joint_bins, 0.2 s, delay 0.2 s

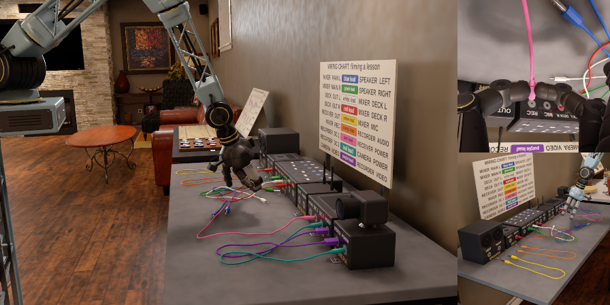R joints 41 54 23 111 -17 0 -112, 728 -182 89, 40 14 -90, -17 98 8, 4, tips 0 -16 158, 30 102 173, 0 11 161, -30 102 173. Torso joints 642. Camera 285 -1398 469, 29 94 -20, 95 -30 -3

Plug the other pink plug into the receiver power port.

119 136 116 115 137 127 138 0 128 129 127 128 127 129 128 127 127 128 128 128 128
